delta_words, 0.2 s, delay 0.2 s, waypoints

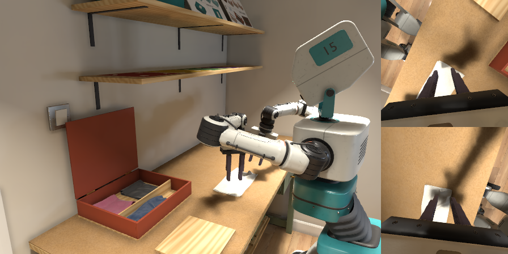R 328 515 1312, -22 97 5, 85 22 -49, 41. L 189 512 1112, -2 100 2, -99 -2 -16, 42. Base. Camera 596, 0 25 97, 100 1 0

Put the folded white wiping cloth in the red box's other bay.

R left 5 up 13 away 2 open 7 L left 8 away 7 tipnear 1 ccw 15 tipright 2 B500500501
